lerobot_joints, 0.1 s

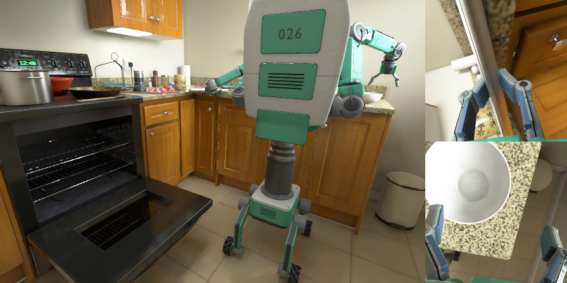R joints 161 -13 -41 96 37 -64 -47, 493 -440 1035, 34 0 -94, 0 -100 0, 116. L joints 122 2 -80 130 -36 81 -26, 361 715 922, 79 53 -31, -26 -18 -95, 5. Torso joints 97. Base. Camera -1214 -244 1105, 82 48 -32, 51 -86 2
{"right_j1.pos": 161.2, "right_j2.pos": -13.0, "right_j3.pos": -40.7, "right_j4.pos": 96.3, "right_j5.pos": 37.3, "right_j6.pos": -63.7, "right_j7.pos": -47.1, "right_grip.pos": 100, "left_j1.pos": 122.0, "left_j2.pos": 1.5, "left_j3.pos": -80.4, "left_j4.pos": 129.9, "left_j5.pos": -36.0, "left_j6.pos": 81.5, "left_j7.pos": -25.9, "left_grip.pos": 4, "t1.pos": 97.1, "forward.pos": 0.0, "left.pos": 0.0, "turn_left.pos": 0.0}

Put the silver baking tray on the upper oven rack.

{"right_j1.pos": 161.2, "right_j2.pos": -12.9, "right_j3.pos": -40.7, "right_j4.pos": 96.4, "right_j5.pos": 37.3, "right_j6.pos": -63.6, "right_j7.pos": -47.1, "right_grip.pos": 100, "left_j1.pos": 124.4, "left_j2.pos": -0.6, "left_j3.pos": -82.9, "left_j4.pos": 130.1, "left_j5.pos": -40.2, "left_j6.pos": 81.8, "left_j7.pos": -24.5, "left_grip.pos": 0, "t1.pos": 97.2, "forward.pos": 0.0, "left.pos": 0.0, "turn_left.pos": 0.0}
